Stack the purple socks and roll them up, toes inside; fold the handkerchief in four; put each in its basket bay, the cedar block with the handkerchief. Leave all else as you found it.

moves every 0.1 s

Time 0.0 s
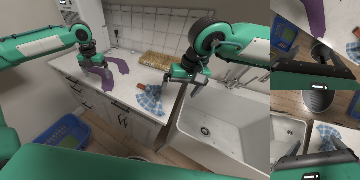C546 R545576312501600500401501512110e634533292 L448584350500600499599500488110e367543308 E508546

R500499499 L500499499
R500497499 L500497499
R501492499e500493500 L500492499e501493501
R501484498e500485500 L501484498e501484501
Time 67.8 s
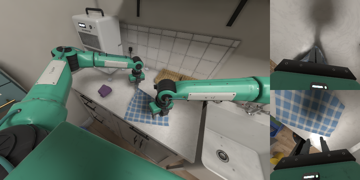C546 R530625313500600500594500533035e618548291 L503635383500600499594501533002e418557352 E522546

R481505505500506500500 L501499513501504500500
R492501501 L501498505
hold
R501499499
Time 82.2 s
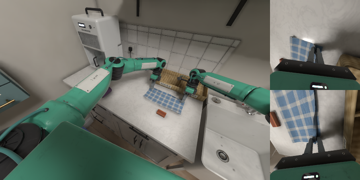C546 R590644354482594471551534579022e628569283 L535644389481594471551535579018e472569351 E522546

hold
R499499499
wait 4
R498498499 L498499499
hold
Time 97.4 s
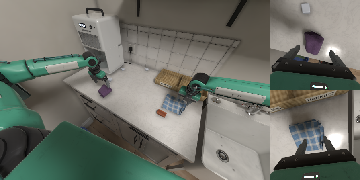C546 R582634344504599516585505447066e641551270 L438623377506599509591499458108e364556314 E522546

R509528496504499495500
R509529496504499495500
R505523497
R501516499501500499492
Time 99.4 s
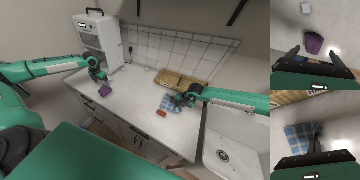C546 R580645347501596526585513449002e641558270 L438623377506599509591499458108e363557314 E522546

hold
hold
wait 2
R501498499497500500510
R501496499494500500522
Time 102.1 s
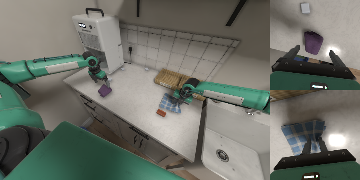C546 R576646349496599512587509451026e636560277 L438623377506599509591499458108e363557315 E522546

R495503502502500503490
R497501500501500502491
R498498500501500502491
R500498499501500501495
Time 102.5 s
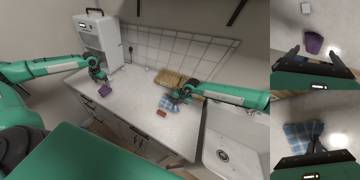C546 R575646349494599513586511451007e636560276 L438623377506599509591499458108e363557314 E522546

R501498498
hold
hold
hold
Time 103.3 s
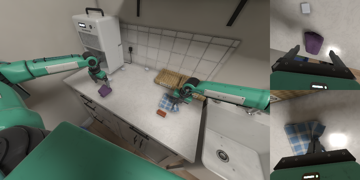C546 R575643349497599512587508451003e635557277 L438623377505599509591499458108e363557314 E522546

R496474501495501492500
hold
R501499498
hold
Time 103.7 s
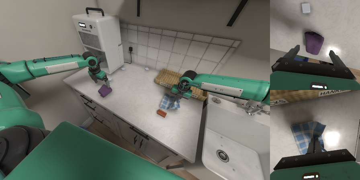C546 R574637350505600507587500450003e632553280 L439623377506599509591499458108e364557314 E522546

hold
hold
hold
R500500499
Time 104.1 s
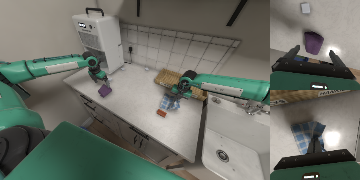C546 R574637350504600507587500450003e632553280 L438623377506599509591499458108e363557314 E522546

R500500499
hold
hold
R503511497499500500500
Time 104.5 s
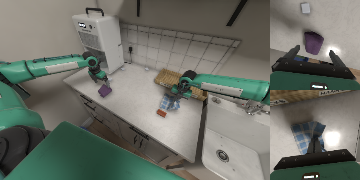C546 R574637350504600507587500450003e632553280 L438623377506599509591499458108e363557314 E522546

R505521496498500501519
R504517497498500502500
R503505499499500502526
R502499499
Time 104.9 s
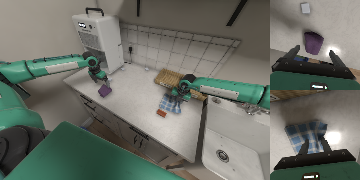C546 R575643349502600505587501450044e632557280 L438623377506599509591499458108e363557314 E522546

R502498499499500501523
R502498499
R503500499500500501500
R502504499
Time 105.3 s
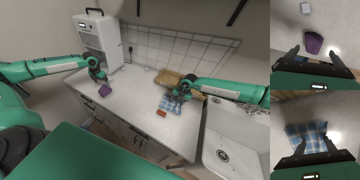C546 R576643349501600504587501450066e633557280 L438623377506599509591499458108e363557314 E522546

R501509499
R500511499
R500511499
hold
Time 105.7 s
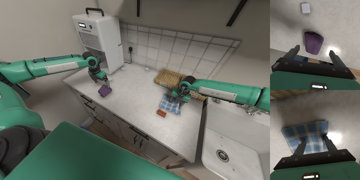C546 R576647350501600504587501450066e632560280 L438623377506599509591499458108e364557314 E522546

R501505498
hold
hold
R499505499500500501493
R498504500500500501490
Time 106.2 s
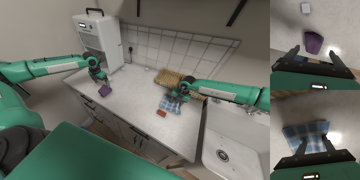C546 R576647350501600503587501450056e632560281 L439623377506599509591499458108e364557315 E522546

R497504500500500501490
R497504500501500501490
R497504500501500501490
R497504500501500501490
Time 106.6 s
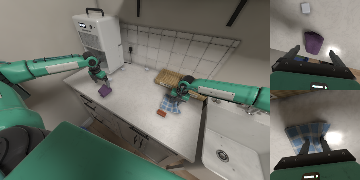C546 R575647351500600504587502450037e631560282 L439623377506599509591499458108e364557314 E522546

R498504500501500501490
R498504500501500501490
R498504500501500502490
R498504500501500502490
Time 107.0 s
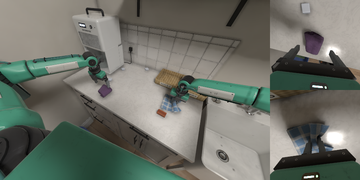C546 R574647351498600505587504450017e631560282 L439623377506599509591499458108e364557314 E522546

R499504500501500501490
R499504499501500501491
R500503499501500501494
R500502499
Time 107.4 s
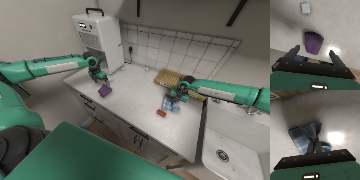C546 R573647351497600506587505450005e632561281 L438623377506599509591499458108e364557314 E522546

R500500499
R500499499
R500498499
R500498498500500500490
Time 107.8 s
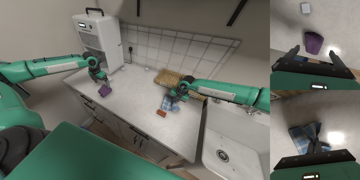C546 R573646351497600506587505450004e632560281 L438623377506599509591499458108e363557314 E522546

R501499498e499498502
R501499499e498498502
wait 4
R501499498
hold
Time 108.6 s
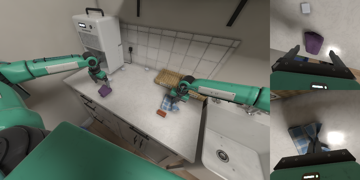C546 R573646351497600505587505450004e632560281 L438623377506599509591499458108e363557314 E522546

hold
hold
R499489500499500499500
R498479500499500498500
R497474501499500497500
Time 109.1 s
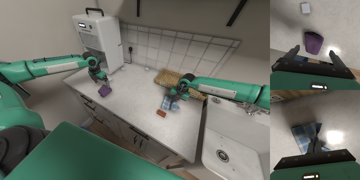C546 R573642351499600505587503450004e631557281 L438623377506599509591499458108e363557314 E522546

R496476500498500497500
R498485500
R500495499
R501499499500500500500
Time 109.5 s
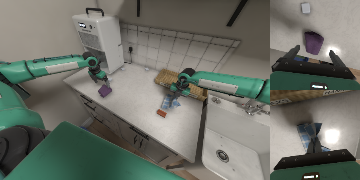C546 R572636352501600503587500450004e630554283 L439623377506599509591499458108e364557314 E522546

hold
hold
hold
R499495499501500499500
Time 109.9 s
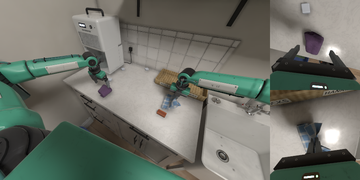C546 R572636352502600503587500450004e629554283 L438623377506599509591499458108e363557314 E522546

R497489501502500499500
R493479503503500498500
R490470504504500498500
R489466504504500497500
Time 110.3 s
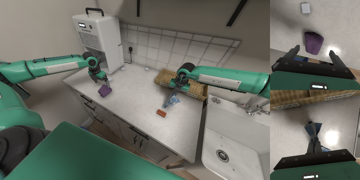C546 R568626354505600508587500450004e628549283 L438623377506599509591499458108e363557314 E522546

R491467503504500497500e492479503
R494475502
R497484500502500499500
R499493500
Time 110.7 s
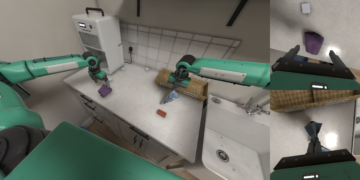C546 R566616355508599512587499450004e626542284 L439623377506599509591499458108e364557314 E522546

hold
hold
hold
hold
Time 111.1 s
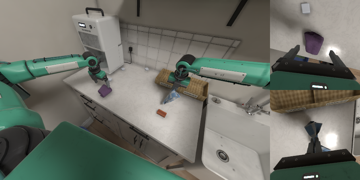C546 R566616355508599512587499450004e626541284 L438623377506599509591499458108e363557314 E522546

R501499498
hold
hold
hold
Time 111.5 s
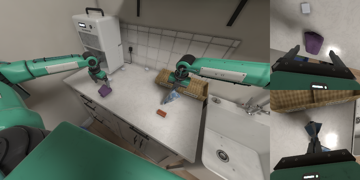C546 R566616355508599512587499450004e626541284 L438623377506599509591499458108e363557314 E522546

hold
R504494502
R509489506
R516482512501500500500
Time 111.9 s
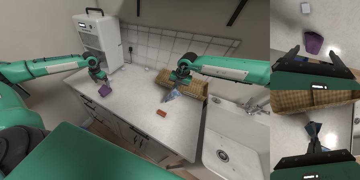C546 R568613358508599512587499450004e626541284 L438623377506599509591499458108e364557314 E522546

R523478518502501499500
R529478523502501499500
R532482526503501499500
R534488528503501498500
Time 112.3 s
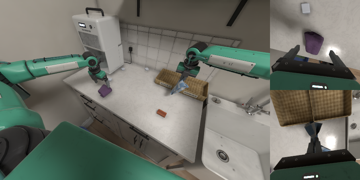C546 R581605369509598515586500449004e626539283 L438623377506599509591499458108e363557314 E522546

R535493529503501498500
R535497529503501498500
R536500529
R535503529503500499500
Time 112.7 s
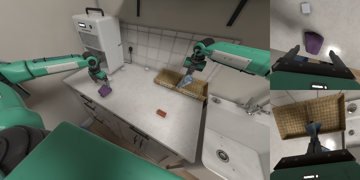C546 R596605382511598517586499448004e624542285 L438623377506599509591499458108e363557314 E522546

R534505529504501499500
R532509527503501498500
R527513523503501498500
R518520516
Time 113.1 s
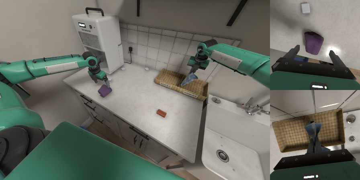C546 R609609394513597521585500447004e619547290 L438623377506599509591499458108e363557314 E522546

R509528509
R504532503502500501500
R504531498502500502500
R509528493503499505500e510515493
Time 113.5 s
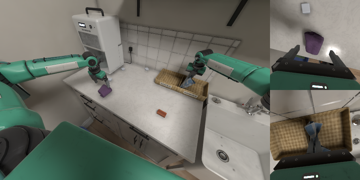C546 R611623395511597523585503448004e619555291 L438623377506599509591499458108e363557314 E522546

R514524490505498508500
R519521487507499510500
R521520486508499511500
R520521486508498511500
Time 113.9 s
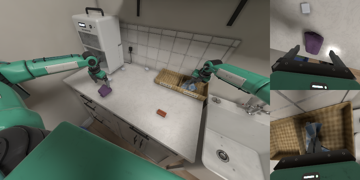C546 R619633391496594533584521451004e630561283 L438622377506599509591499458108e363557314 E522546

R517521488507498511500
R514518490506499509500
R512516492505499507500
R508510494504499505500
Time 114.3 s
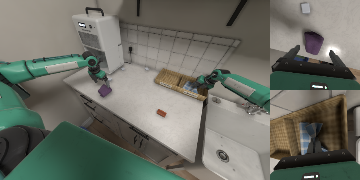C546 R624640387485591539582534454004e637570274 L438623377506599509591499458108e363557314 E522546

R504506495502499503518
R502502497
hold
hold
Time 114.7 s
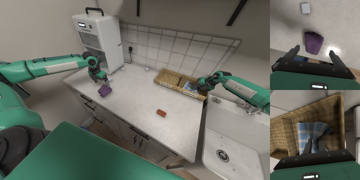C546 R625642386482590541582537456022e638572273 L438623377506599509591499458108e363557314 E522546

hold
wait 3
R502498497499501499500
R506498495498501497500
R511496491496501494500
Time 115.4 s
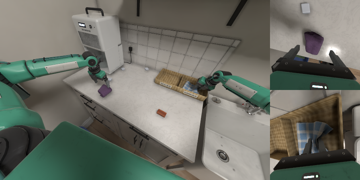C546 R626642386484591539582534454022e638571273 L438623377506599509591499458108e363557314 E522546

R515494487494501491500
R515487485492502488500
R512480484491502486507
R503470487492502487500
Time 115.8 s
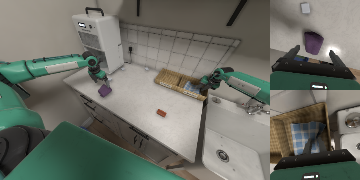C546 R632638381498595531585518450024e638563273 L438623377506599509591499458108e363557314 E522546

R496463490493502489509
R489461494495501493500
R486464496497501496500
R488474498
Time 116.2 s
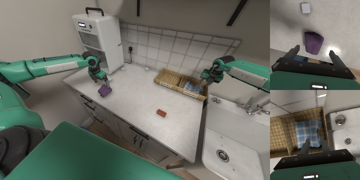C546 R629621378513597522585501447038e637552274 L438623377506599509591499458108e363557314 E522546

R491484499
R495493499
R499497499500499500503
hold
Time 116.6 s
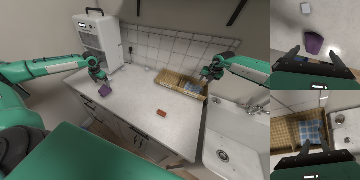C546 R626617378514597522585500447038e636550275 L438623377506599509591499458108e363557314 E522546

R501499499500500500500
hold
hold
R495500495 L500503499e502498503
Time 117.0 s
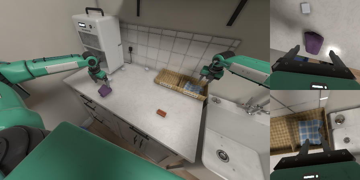C546 R626617378514597522585500447041e636550275 L438623377506599509591499458108e363557314 E522546

R488501491500500500507 L499509499501501500500e502497502
R479503485 L497518499502502499500
R471505480500501500514 L496525500502502499500
R466504478 L497528500502501500500
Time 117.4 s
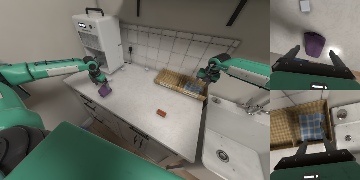C546 R619619374514597522585500447055e638549273 L437629377507599510590499456108e363558313 E522546

R465503477500501501506e501494498 L499527500502501500500
R466503478 L500524500
R470502480 L500519500
R478501485 L501513500
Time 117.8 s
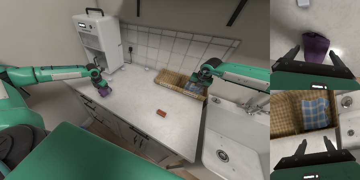C546 R603621363514597522584500446061e639547271 L437642378507599512589499455108e364559315 E522546

R483501488500500500506 L501507500500500500481
R474504482 L501504499
R461507474500501501505 L501501499500500500469
R454508471 L500500499
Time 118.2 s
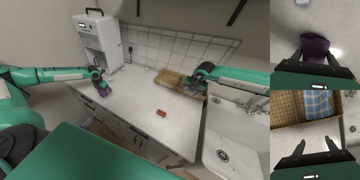C546 R591623356514597522584501445072e638546272 L437644378507599512589499455071e364560316 E522546

R453509470500501500505e490499512 L500500499500500500490
R454509470e488499514 L500500499500500500490
R454509471499501500505e485501517 L501500498500500500490
R454509470499501501500e484503518 L501501498501500500490
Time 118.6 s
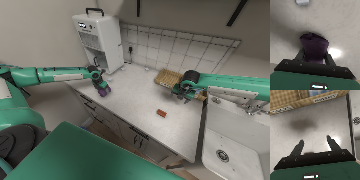C546 R570627343514597522583500444082e634546277 L437645378507599512589499455060e365560316 E522546

R457508472 L500501499501500500490
R474504482 L500500499500500500490
L500499499500500500490
R501500499 L501499499500500500495
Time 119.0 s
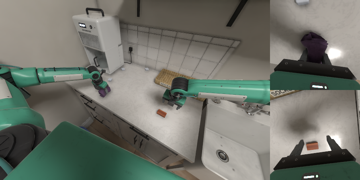C546 R559629336514597522583501444082e629547282 L437646378508599512589499455041e365560316 E522546

hold
L501500499500500500497
hold
L500499498
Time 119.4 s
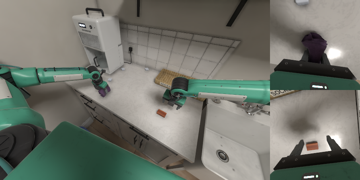C546 R559629336514597521583501444082e629547282 L437646378508599512589498455034e365560316 E522546

hold
hold
R496500496 L500496499
R490501492 L500492499
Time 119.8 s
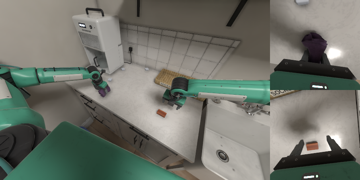C546 R558629335514597521583501444082e629547282 L437645378508599512589498455034e364560316 E522546

R481502487 L500485499
R475503483500501500500 L501479499500500500503
R475504483 L503473499501501500500
R480503486 L505469498
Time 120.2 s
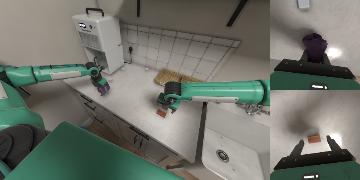C546 R549631329514597521582501443082e624549287 L437637378508599512589499454037e364559314 E522546

R488502491 L509465498502502500497
R496500495 L511466499502502499500
R500500497 L509473499501502499500
L506482499501501500500
